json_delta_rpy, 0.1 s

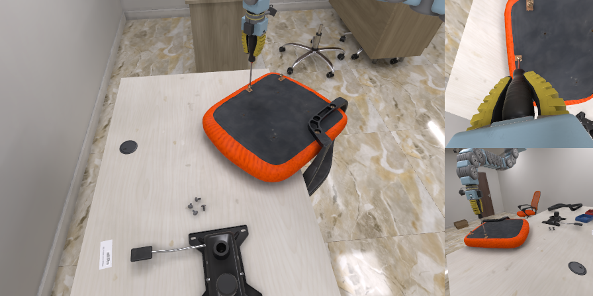R 792 94 257, 0 0 -100, -88 -47 0, 18. Base. Camera -20 592 854, 57 -25 -78, -43 -90 -2

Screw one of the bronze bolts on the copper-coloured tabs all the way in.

{"arm": {"grip": 0.05}}
